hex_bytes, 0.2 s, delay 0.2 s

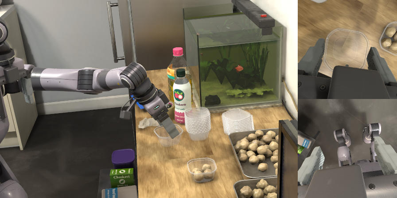R -412 463 1102, 0 100 0, -68 0 -74, 94. L 1 631 1225, 41 90 14, 34 -1 -94, 79. Camera 748, -4 40 92, 100 9 0

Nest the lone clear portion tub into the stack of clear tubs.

8008008008008008000009C06CB8157998078952B9
